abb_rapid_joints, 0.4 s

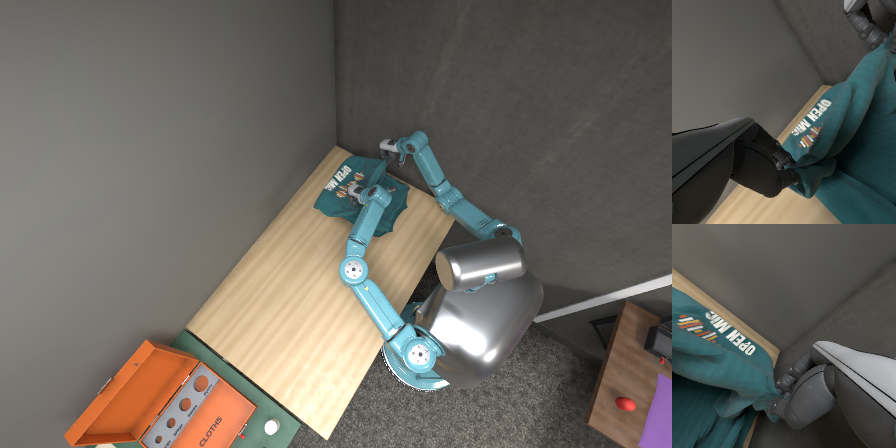R joints 67 20 -5 82 20 -96 2, 668 -324 186, 4 0 -100, 100 1 4, 0, tips 15 28 124, 21 43 123, 4 44 124. L joints 105 -4 -87 67 55 -81 72, 617 -83 188, 4 0 -100, -100 2 -4, 0, tips 16 -35 124, 22 -50 126, 4 -46 125. Torso joints 221. Base. Camera 206 435 1385, 30 -29 -91, -72 -69 -2
T_ROB_R: MoveAbsJ [66.7,19.6,-5.1,82.0,20.4,-96.5,1.6], vmax, fine, tool0;
T_ROB_R: g_MoveTo 0.0;
T_ROB_R: Set_thumb [14.9,28.5,123.6];
T_ROB_R: Set_index [20.5,43.2,122.9];
T_ROB_R: Set_middle [4.5,43.7,123.7];
T_ROB_L: MoveAbsJ [105.5,-4.4,-86.9,67.1,55.3,-81.2,72.4], vmax, fine, tool0;
T_ROB_L: g_MoveTo 0.0;
T_ROB_L: Set_thumb [16.4,-35.2,124.1];
T_ROB_L: Set_index [21.9,-49.9,125.6];
T_ROB_L: Set_middle [3.8,-45.5,124.9];
Set_torso [220.6];
Set_base [0.0,0.0,0.0];

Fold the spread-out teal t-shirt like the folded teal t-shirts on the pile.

T_ROB_R: MoveAbsJ [60.9,21.0,-3.5,87.8,21.6,-99.1,2.1], vmax, fine, tool0;
T_ROB_R: g_MoveTo 0.2;
T_ROB_R: Set_thumb [20.2,68.6,104.5];
T_ROB_R: Set_index [17.3,20.7,109.1];
T_ROB_R: Set_middle [5.0,33.4,116.7];
T_ROB_L: MoveAbsJ [103.8,-4.2,-88.9,71.8,55.5,-82.8,77.9], vmax, fine, tool0;
T_ROB_L: Set_thumb [21.0,-75.5,102.0];
T_ROB_L: Set_index [17.0,-19.9,108.5];
T_ROB_L: Set_middle [5.8,-32.8,116.7];
Set_base [-0.1,-0.1,0.0];
